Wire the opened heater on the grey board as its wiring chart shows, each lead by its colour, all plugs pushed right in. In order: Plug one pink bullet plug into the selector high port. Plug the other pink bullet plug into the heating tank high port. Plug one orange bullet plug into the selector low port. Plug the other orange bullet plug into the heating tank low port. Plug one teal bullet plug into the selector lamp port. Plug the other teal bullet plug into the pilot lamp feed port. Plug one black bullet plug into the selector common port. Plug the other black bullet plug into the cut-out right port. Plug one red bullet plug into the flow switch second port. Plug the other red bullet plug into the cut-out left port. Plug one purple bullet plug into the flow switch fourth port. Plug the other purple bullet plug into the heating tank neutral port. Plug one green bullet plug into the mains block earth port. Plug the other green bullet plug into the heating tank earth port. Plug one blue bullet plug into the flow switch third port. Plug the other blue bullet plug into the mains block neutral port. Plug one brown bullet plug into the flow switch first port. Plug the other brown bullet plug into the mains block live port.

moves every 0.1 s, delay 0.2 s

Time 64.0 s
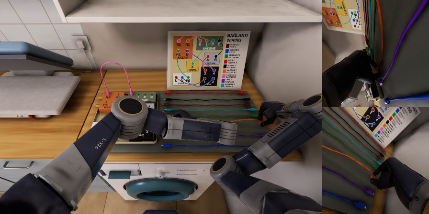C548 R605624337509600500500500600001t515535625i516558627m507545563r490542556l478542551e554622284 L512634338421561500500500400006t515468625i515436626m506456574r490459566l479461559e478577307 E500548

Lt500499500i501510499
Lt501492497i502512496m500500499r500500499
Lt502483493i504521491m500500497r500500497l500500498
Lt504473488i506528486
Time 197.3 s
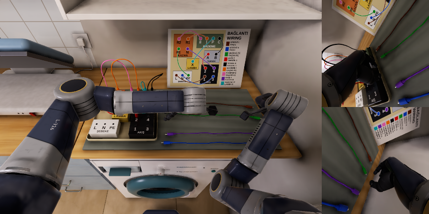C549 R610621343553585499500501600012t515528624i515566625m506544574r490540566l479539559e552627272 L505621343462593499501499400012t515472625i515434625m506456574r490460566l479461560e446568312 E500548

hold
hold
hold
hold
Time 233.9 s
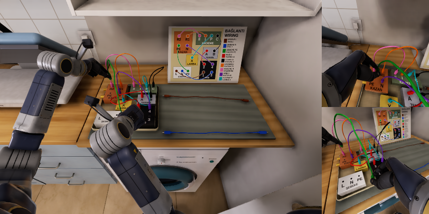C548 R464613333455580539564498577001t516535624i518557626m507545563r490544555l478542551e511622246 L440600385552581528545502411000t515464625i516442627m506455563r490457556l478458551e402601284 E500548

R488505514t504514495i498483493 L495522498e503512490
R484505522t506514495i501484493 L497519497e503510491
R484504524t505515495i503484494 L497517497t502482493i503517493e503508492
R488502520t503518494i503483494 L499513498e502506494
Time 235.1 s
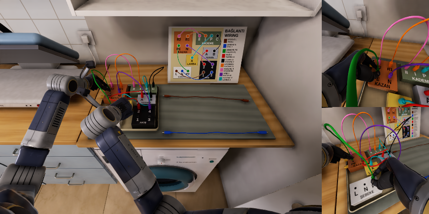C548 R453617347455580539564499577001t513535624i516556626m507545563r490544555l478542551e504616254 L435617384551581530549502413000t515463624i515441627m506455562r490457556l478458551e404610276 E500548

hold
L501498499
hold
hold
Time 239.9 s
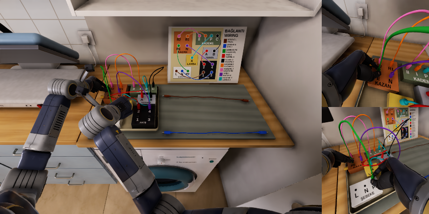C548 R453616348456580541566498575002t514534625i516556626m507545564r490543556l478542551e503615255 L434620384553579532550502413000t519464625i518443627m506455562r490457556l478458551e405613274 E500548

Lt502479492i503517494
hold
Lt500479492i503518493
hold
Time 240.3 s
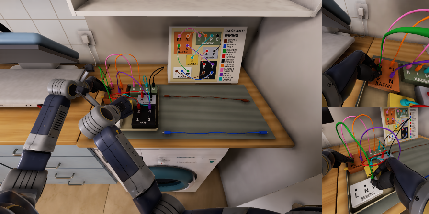C548 R453616348456580541566497575002t514534625i516556626m507545564r490543556l478542551e503615254 L434620384553579532550502413000t521463625i516443626m506455562r490457556l478458551e405613274 E500548

Lt499481492i504520492
hold
L501499499500500500500
hold
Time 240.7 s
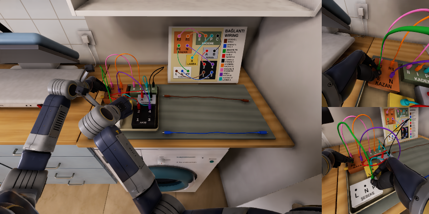C548 R453616348456580541566498575002t514534625i516556626m507545564r490543556l478542551e503615254 L434620384553579532550502413000t521462625i517442627m506455563r490457556l478458551e405613274 E500548

Lt498481493i500521492
hold
Lt499484494i500520492
L502500499t500493498i500508498
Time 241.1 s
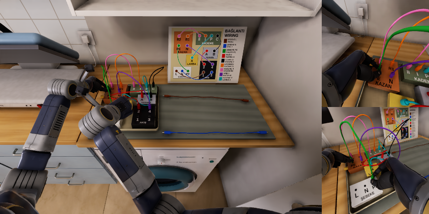C548 R453616348456580541566498575002t514534625i516556626m507545564r490543556l478542551e503615255 L434620384553579532550502413000t520463625i518442627m506455563r490457556l478458551e405613274 E500548

L503501498t501500500i502500500
L502501498t501502500i503498500
L501500499t501503500i502497500
L501499500t500504500i501496500
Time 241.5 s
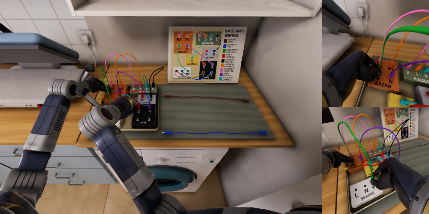C548 R453616348456580541566498575002t514534625i516556626m507545564r490543556l478542551e503615255 L434620384553579532550502413001t519464625i517441627m506455563r490457556l478458551e405613274 E500548

L501498500t498508500i499492499m500501504r500501504l500501503
Lt496506500i497495499m500501506
Lr500502507l501502506
Lt497501499i497500499m500500506l500501503
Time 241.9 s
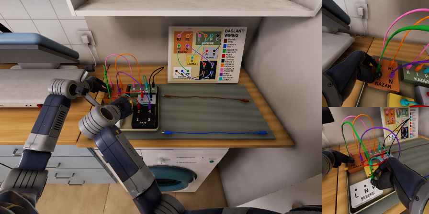C548 R453616348456580541566498575002t514534625i516556626m507545564r490543556l478542551e503615254 L434620384553579532550502413010t519470625i519435627m506456564r490458558l478459552e405613274 E500548

Li499501499m500500506r500500504
Lr500500502l501501503
Lt499500500i499501500r500500502
Lm500500501
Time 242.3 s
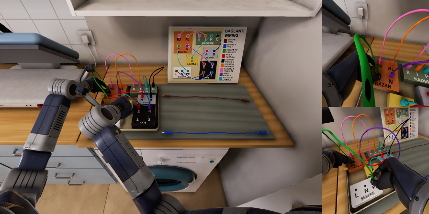C548 R453616348456580541566498575002t514534625i516556626m507545564r490543556l478542551e503615254 L434620384553579532550502413012t516472624i516434625m506456572r490459563l478460556e405613274 E500548

Lm500500501r500500502l500500502
Lr500501501
hold
hold
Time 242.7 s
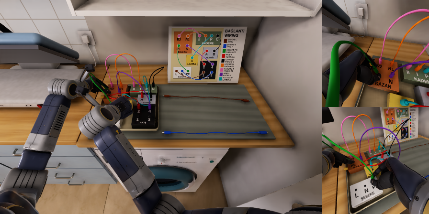C548 R453616348456580541566498575002t514534625i516556626m507545564r490543556l478542551e503615254 L434620384553579532550502413012t515472624i515434626m506456574r490459566l479461559e405613274 E500548

hold
R502500499500499500500 L499493498
R502502499499498500500 L498486497
R502504499 L497482496
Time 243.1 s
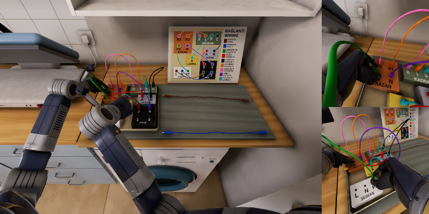C548 R453616348456580541566498575002t514534625i516556626m507545564r490543556l478542551e503615254 L434620384553579532550502413012t515472624i515434626m506456574r490460566l479461560e405613274 E500548

R502506499 L497481496
R501506499 L497483496
R501504498 L497486497
L499492498
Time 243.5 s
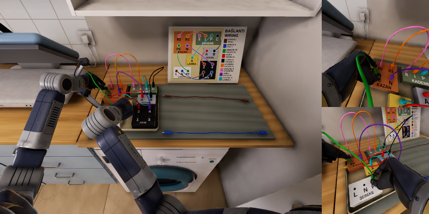C548 R453618348455580540564498576002t514534625i516556626m507545564r490543556l478542551e504616254 L433613383553579532550502413012t515472624i515434626m506456574r490460566l479461560e404611275 E500548

Rt501513496i502488496
R501501500t501515496i502486495
Rt502516495i503485494m500500499
Rt502518494i503483493r500501499 L501499499
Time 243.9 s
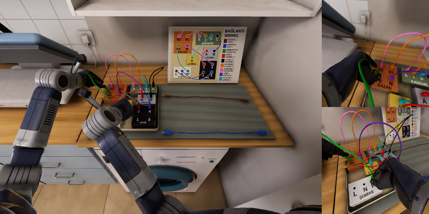C548 R453619348455580540564498576002t515534625i516556626m507545564r490543556l478542551e504616254 L432610382553579532550502413012t515472624i515434626m506456574r490460566l479461560e403609276 E500548

R501501499t502519493i503481492
Rt502520493i503481492
hold
hold
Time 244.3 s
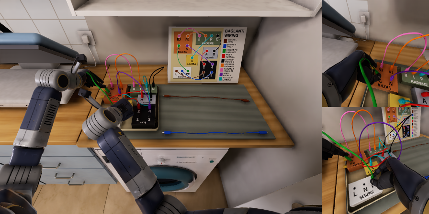C548 R453619348455580540564498576001t515534625i516556626m507545563r490543556l478542551e504616254 L432610382553579532550502413012t515472624i515434626m506456574r490460566l479461560e403609276 E500548

hold
Ri491486494
hold
hold
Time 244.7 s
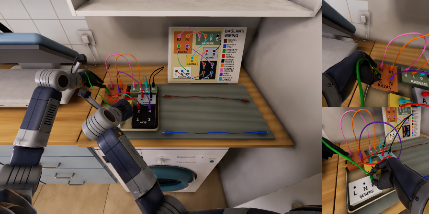C548 R453619348455580539564498577000t511536624i529552625m507545563r490543556l478542551e504616254 L432610383553579532550502413012t515472624i515434626m506456574r490460566l479461560e403609276 E500548

Ri497482492
R502501499500500500500
hold
hold
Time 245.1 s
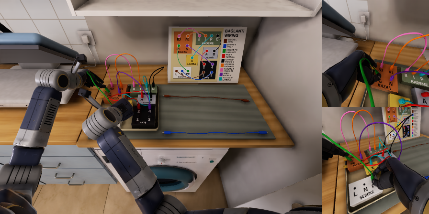C548 R453619348455580540564498577000t510536624i517555626m507545563r490543556l478542551e504616254 L432610382553579532550502413012t515472624i515434626m506456574r490460566l479461560e403609276 E500548

R503501498500500505500
R504501498500500508500
R504503498500500506500
R502504498
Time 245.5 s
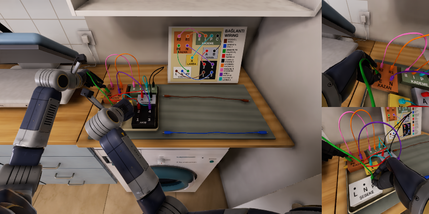C548 R453619348452578540564500576000t511535624i516555626m507545563r490543556l478542551e505617254 L432610382553579532550502413012t515472624i515434626m506456574r490460566l479461560e403609276 E500548

hold
hold
hold
hold
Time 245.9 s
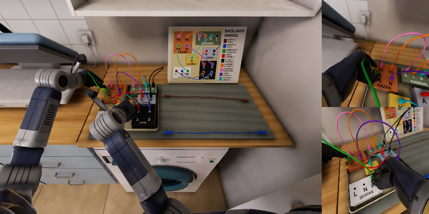C548 R454619348448576540564504576000t512535624i517555626m507545563r490543556l478542551e507619253 L431610382553579532550502413012t515472624i515434626m506456574r490460566l479461560e402609276 E500548

R501499499500500500500
hold
hold
hold
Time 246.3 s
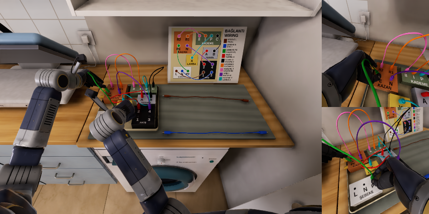C548 R454619348448576540564504576000t512535624i517555626m507545563r490543556l478542551e507619253 L431610382553579532550502413012t515472624i515434626m506456574r490460566l479461560e403609276 E500548

R501499499
hold
hold
hold
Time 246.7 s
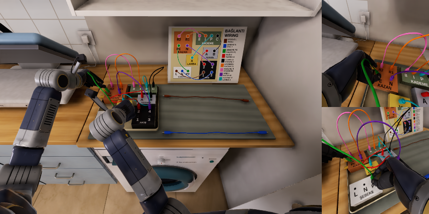C548 R454619348448576540564504576000t512535624i517555626m507545563r490543556l478542551e507619253 L432610382553579532550502413012t515472624i515434626m506456574r490460566l479461560e403609276 E500548

R501501498
R501502498t505515495i502486494m500500502r500499501l501499501
Rt504504498i500498498m500499505r500498505l501498505
R501500498t504495500i499508500m499499509r500499506
Rt503493500i499511500m500499505r500498508l501498507
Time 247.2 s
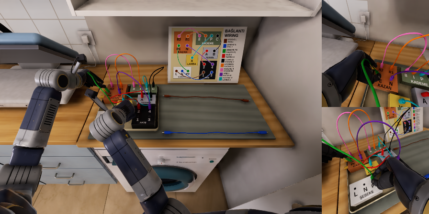C548 R454619348448575540564504576000t512535624i516555626m507545563r490543556l478542551e507619253 L432610382553579532550502413012t515472624i515434626m506456574r490460566l479461560e403609276 E500548

Rt502493500i499511500l500499504
Rt500496500i499506500m500500502l500499503
Ri500501500r500500502
Ri500499500
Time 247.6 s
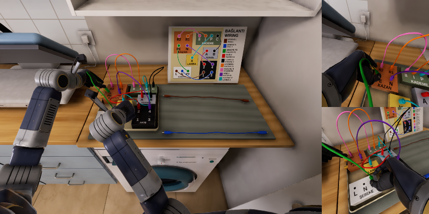C548 R454619347448576540564504576008t515530624i516563625m506544570r490541563l479539557e507619252 L432610382553579532550502413012t515472624i515434626m506456574r490460566l479461560e403609276 E500548

Rm500500502
Rm500500502
hold
R502498499
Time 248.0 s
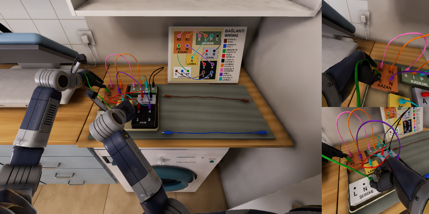C548 R454619347448576540564504576012t515528624i515566625m506544573r490541566l479539559e507619252 L432610382553579532550502413012t515472624i515434626m506456574r490460566l479461560e403609276 E500548

R503493498m500500501
R504487497
R505483496
R505482495
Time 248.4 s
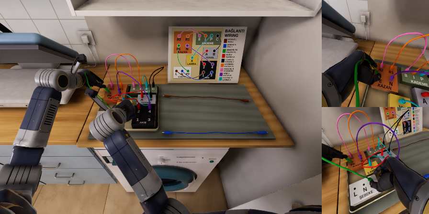C548 R454617347448576540564504576012t515528624i515566625m506544574r490541566l479539559e507619253 L432610382553579532550502413012t515472624i515434626m506456574r490460566l479461560e403609276 E500548

R505484495
R505487496
R503492498
hold
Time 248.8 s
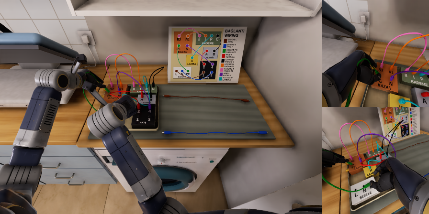C548 R456611346448576540564504576012t515528624i515566625m506543574r490541566l479539559e505617253 L432610382553579532550502413012t515472624i515434626m506456574r490460566l479461560e403609276 E500548

hold
hold
hold
hold
